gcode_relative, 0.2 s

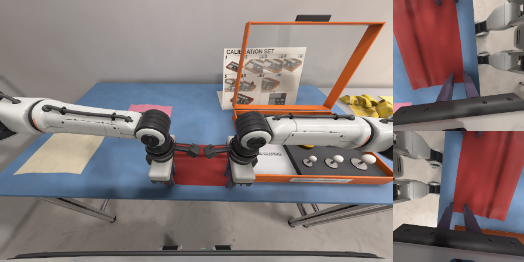R 332 -114 13, 0 0 -100, 100 -2 0, 30. L 338 88 13, 0 0 -100, -100 2 0, 27. Base. Head 0 48. Camera 148 0 471, 67 0 -74, 0 -100 0

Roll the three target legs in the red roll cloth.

T1 G91 G1 X0.0 Y0.0 Z-0.5 A0.0 B0.0 C0.0 S27.3
T2 G91 G1 X0.5 Y0.0 Z-0.5 A0.0 B0.0 C0.0 S24.7
